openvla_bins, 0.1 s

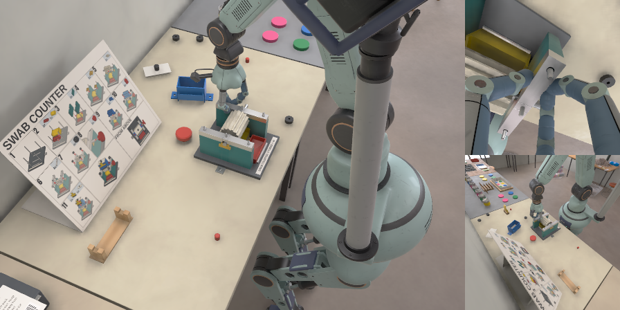R -8 -145 1308, 3 66 75, 38 -70 60, 12, tips 0 -19 145, 4 10 141, -5 10 140. Base. Camera 1013, 2 -64 -77

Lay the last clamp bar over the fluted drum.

128 128 128 128 128 128 16 128 122 130 133 132 130 123 131 130 128 128 128
